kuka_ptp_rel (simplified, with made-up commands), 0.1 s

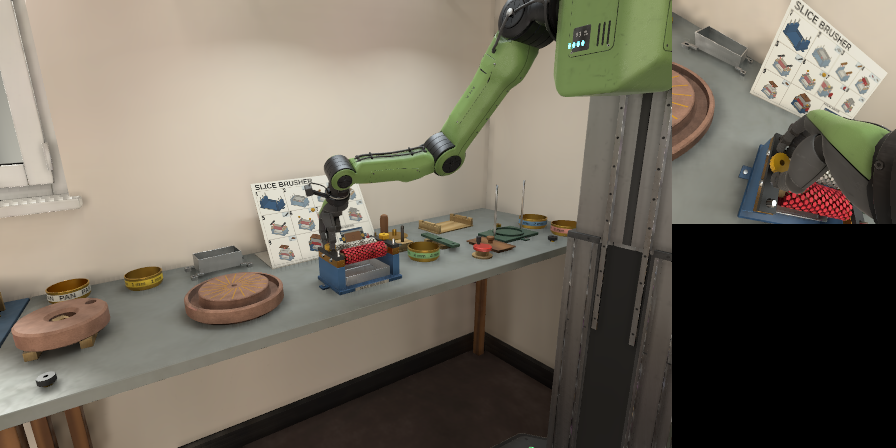R joints 10 31 79 -92 93, 431 -475 126, 2 10 -99, -17 -98 -11, 30, tips 15 25 124, 24 70 125, 6 70 125, -10 42 57. Torso joints 893. Base. Camera 829 452 438, -40 -88 -25, -90 42 -5

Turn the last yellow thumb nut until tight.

PTP_REL {A1 -3.62, A2 1.16, A3 2.90, A4 6.54, A5 -7.53}
GRIP(30.3)
SET_thumb({thumb_x 0.0, thumb_y -1.2, thumb_z 0.0})
SET_middle({middle_x 0.0, middle_y -0.9, middle_z 0.0})
SET_ring({ring_x 0.0, ring_y 0.0, ring_z 1.0})
